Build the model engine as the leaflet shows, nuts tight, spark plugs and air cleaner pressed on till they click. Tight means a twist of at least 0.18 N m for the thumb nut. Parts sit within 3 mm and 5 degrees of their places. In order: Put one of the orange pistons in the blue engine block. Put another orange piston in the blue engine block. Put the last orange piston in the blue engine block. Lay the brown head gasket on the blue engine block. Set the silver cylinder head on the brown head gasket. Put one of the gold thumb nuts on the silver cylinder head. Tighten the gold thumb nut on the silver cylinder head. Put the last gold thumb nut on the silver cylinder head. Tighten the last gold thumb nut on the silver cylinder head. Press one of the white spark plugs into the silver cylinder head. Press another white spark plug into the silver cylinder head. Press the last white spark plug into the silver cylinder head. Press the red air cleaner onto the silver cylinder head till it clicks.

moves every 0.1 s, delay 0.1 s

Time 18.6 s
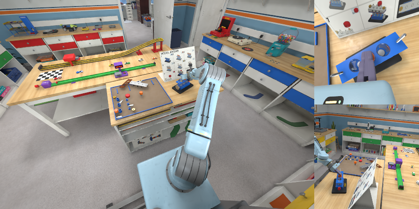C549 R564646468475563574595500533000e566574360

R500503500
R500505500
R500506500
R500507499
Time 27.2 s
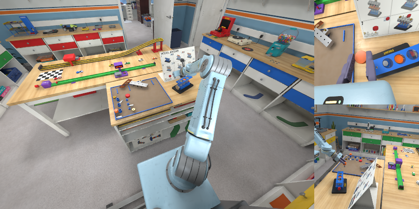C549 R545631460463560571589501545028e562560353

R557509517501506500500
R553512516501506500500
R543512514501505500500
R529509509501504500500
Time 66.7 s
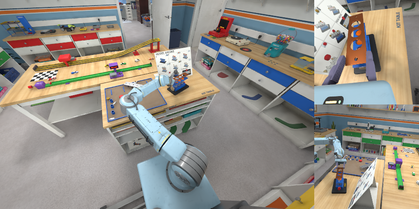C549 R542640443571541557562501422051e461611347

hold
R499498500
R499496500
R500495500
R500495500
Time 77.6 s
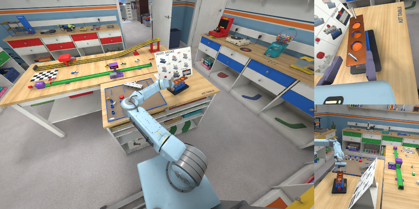C549 R543648444571540557562501422061e462618347

R501500499
R501499498
hold
R500499500
hold
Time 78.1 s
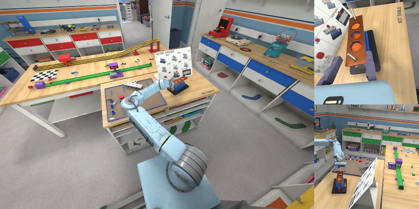C549 R543648443571540557562501422061e461617347

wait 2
R500495500
R500488500499499500500
R498480500498498501500
R494476502496497501500
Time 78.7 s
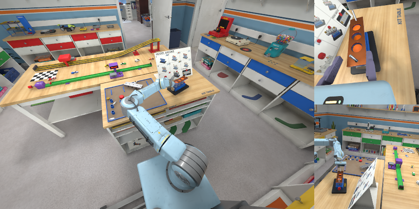C549 R543645443571541557563500422061e462615347

R485480505490493503500
R476489507484488504500
R468495509480483506500
R464501511478479507500
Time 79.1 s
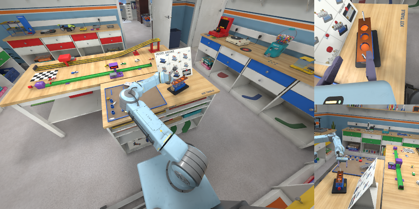C549 R537638445563552558571492430061e464599346

R462503511480476507500
R461505511482474508500
R461507511484473508500
R462508511486472508500e536473511
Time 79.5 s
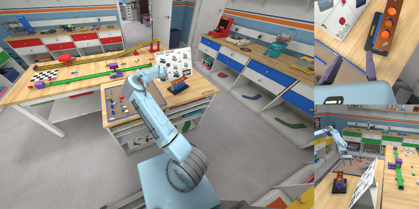C549 R520639450536574556592483463061e474579348

R460508511489470509500
R461508511492470509500
R461509510494470509500
R461510510496469510500
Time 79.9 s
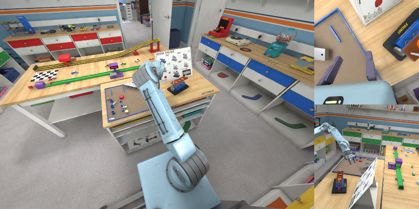C549 R502642454503586551599491509061e489571353

R461511511499469511500
R461512511502470512500
R461513510505470512500
R462514510507471513500
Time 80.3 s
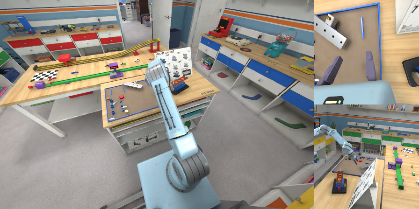C549 R487645458472585544588504548061e502574360

R461515510510472514500
R462516510512473514500
R464516510514476514500
R467517509514479514500
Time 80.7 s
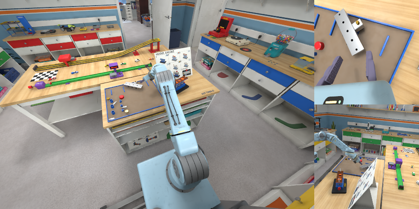C549 R468651462437570533554508584061e511588369

R476514507511485511500
R486510504507491507500
R493506501504496504500
hold
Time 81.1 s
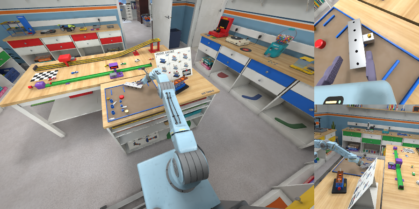C549 R457655465420553526531500595061e514609374

R500500500
hold
R500501500
R498503499
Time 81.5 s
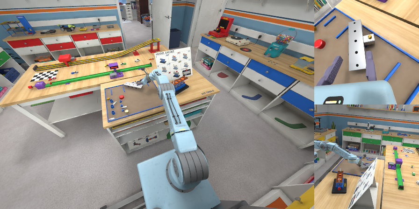C549 R456656465419552527531499595061e514610374

R496507499499499500500
R493511498
R492515498
R493515498500499501500
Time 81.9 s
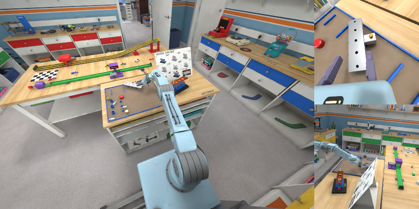C549 R455659465419552525530500595061e513613374

R496516499
R499515500500500500500
R499512499
R500509499
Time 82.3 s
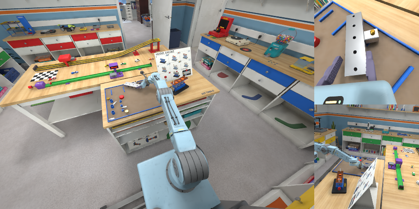C549 R453665464418552525529500596061e512620374

R500506499
R500503499
hold
hold
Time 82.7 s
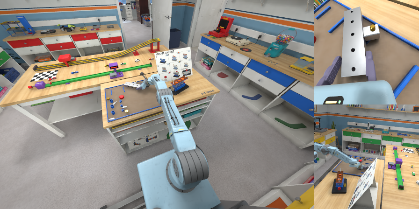C549 R453668464418552525529500596061e512621374

R500500500500500500460
R500500500500500500460
R500500500500500500460
R500500500500500500460
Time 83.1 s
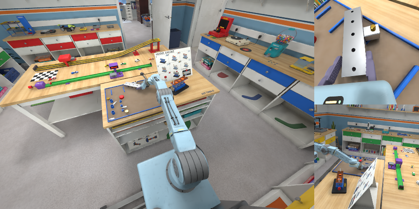C549 R453668464418552525529500596054e512621374

R500500500500500500490
R500500500500500500490
R500500500500500500490
hold
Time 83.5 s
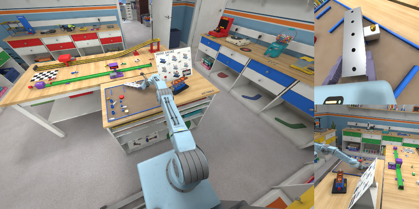C549 R453668464418552525529500596052e512621374

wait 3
R500496500
R501489499499501499500
R506476496497503498500
R511465493495505497500
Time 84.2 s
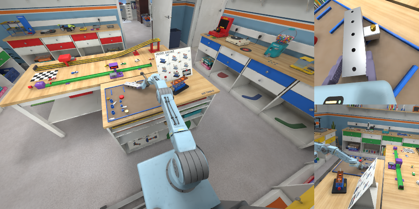C549 R453667464418552525529500596051e512618374

R517458488493508495500
R521454485491511493500
R526451483489514491500
R529453483488516490500
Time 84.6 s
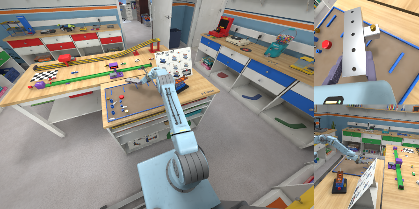C549 R460649459426561529541507591051e512589370

R532454484488519490500
R535456485489522489500
R537460486490525489500
R538464487491527489500
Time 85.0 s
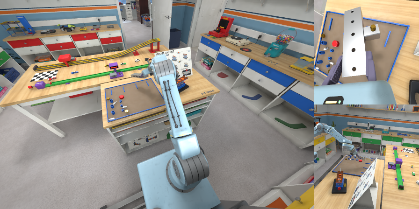C549 R474629452446577535566513574051e508565357

R539470490493528489500
R539474492496529489500
R538480494498529490500
R538485496500530490500
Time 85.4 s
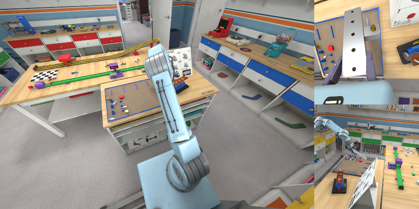C549 R491616447476587543592506539051e501554346

R537491499503530491500
R536495500506529491500e478508494
R536501502508529491500e477514498
R535506504510528491500
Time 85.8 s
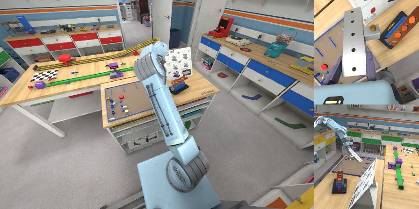C549 R508611446508587549600493494051e492554342

R534513507512527492500
R534518509514526492500
R533526511516524492500
R530533514518522492500
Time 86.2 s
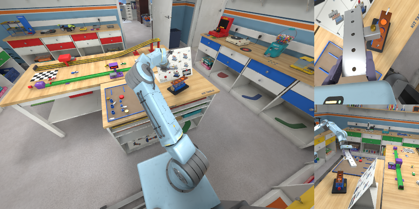C549 R524615448539575553587488453051e481566344

R527538516518519493500
R523540516516516494500
R516532512512511496500
R509522509508506497500
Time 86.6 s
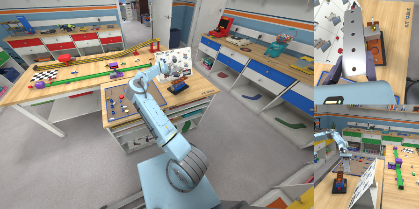C549 R536630454562557554568496426051e473592353

R505510504505503498500
R501505502
hold
hold
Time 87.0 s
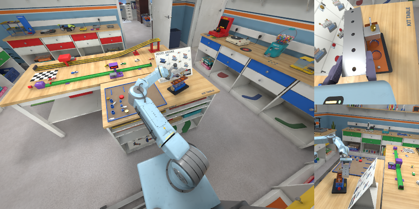C549 R539636457567551554563500422051e473603355

R503500496
R506500492
R509500488
R511500485501501500500
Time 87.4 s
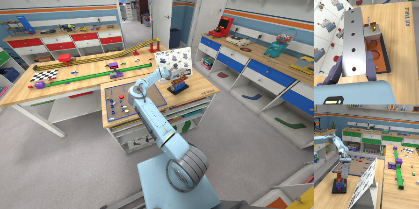C549 R540636455567551554563500422051e472602354

R513501484
R512501485
R508501490
R503502495
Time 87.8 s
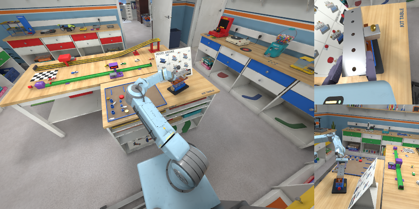C549 R546637449567551554562501422051e471598352

hold
hold
R500500500
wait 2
R500500500500500500500
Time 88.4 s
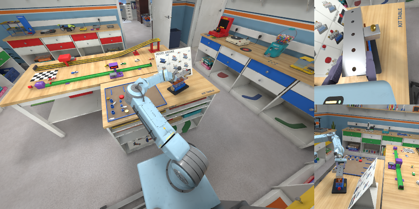C549 R547638447567551554562501422051e470597352

hold
R500501500
R500503500
R500504500
R500504500
R500505500
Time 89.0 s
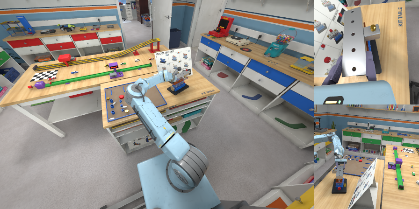C549 R547639447567551554562501422051e470598352

R500506500
R500505500
R500505500
R500505500
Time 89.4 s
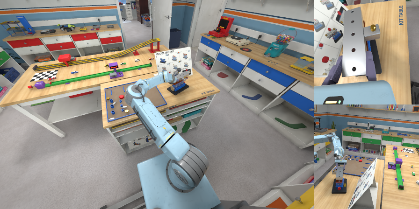C549 R547641447567551554562501422051e470599352

R500505500
R500505500
R500506500
R500506500
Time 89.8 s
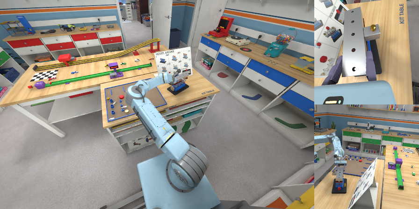C549 R547644447567551554562501422051e470601353

R500506500
R500505500
R500504500
R500503500
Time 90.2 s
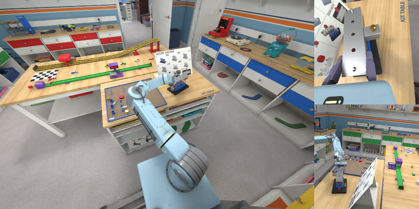C549 R547646447567551554562501422051e470603353

R500502500e502496501
Re502496501
R500501500500500500500
hold
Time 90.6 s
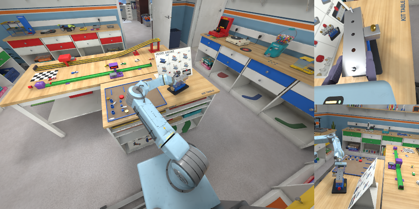C549 R547647447567551554562501422051e471602353

hold
R499500498
R498500496500501500500
R497500493500502500500
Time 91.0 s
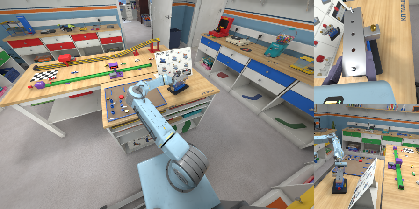C549 R546647447567551554562501422051e470601353

R495500488500504500500
R493500483499505500500
R492500481499505500500
R491500478500505500500
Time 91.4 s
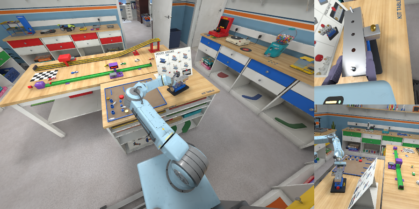C549 R545647443569551551559501419051e467603351

R489500476500506500500
R489500475500506499500
R490500475499506499500
R490500475500506500500
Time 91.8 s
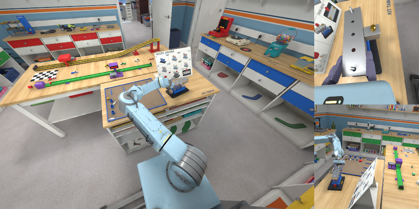C549 R541647434573551546552501415051e460605345

R490500476500506500500
R491500478500506500500
R492500480500506500500
R493500483499505499500
